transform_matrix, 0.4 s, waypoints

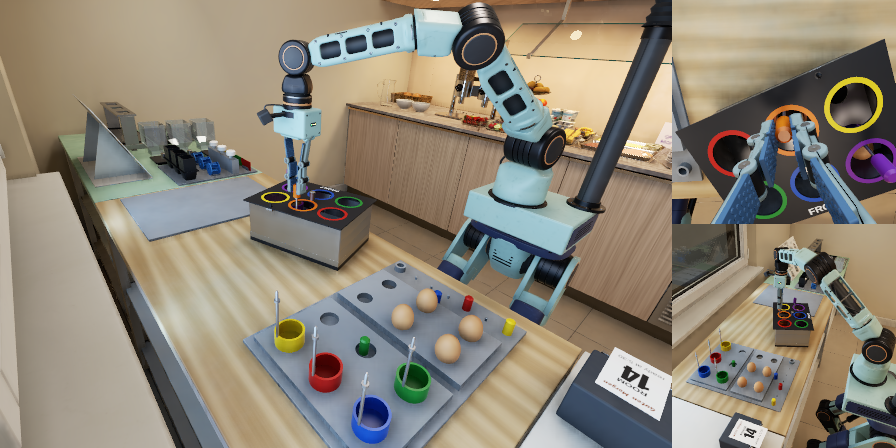R 542 -319 193, -1 0 -100, 22 -97 0, 16. Base. Camera 992 341 491, -59 -67 -45, -77 64 7
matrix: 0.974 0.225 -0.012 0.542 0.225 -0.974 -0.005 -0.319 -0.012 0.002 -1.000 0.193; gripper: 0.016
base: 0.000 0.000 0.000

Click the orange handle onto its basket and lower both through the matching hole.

matrix: 0.974 0.225 -0.012 0.542 0.225 -0.974 -0.004 -0.319 -0.012 0.001 -1.000 0.191; gripper: 0.030
